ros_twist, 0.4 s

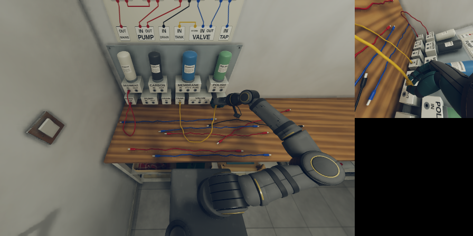R 516 -79 1007, 41 -11 -90, 36 93 5, 9, tips 11 29 103, 20 51 105, 6 51 105. Base. Head 0 52. Camera 14 158 1536, 61 0 -79, 0 -100 0

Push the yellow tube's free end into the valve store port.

twist: {linear: {x: 0.111, y: 0.162, z: -0.124}, angular: {x: -0.07, y: -0.02, z: 0.49}}
gripper: {position: 0.000}
thumb: {thumb_x: 0.000, thumb_y: 0.004, thumb_z: -0.001}
index: {index_x: -0.001, index_y: -0.002, index_z: 0.000}
middle: {middle_x: 0.000, middle_y: 0.000, middle_z: 0.000}
cmd_vel: {linear: {x: 0.000, y: 0.000}, angular: {z: 0.000}}
head: {pan: 0.00, tilt: 0.00}
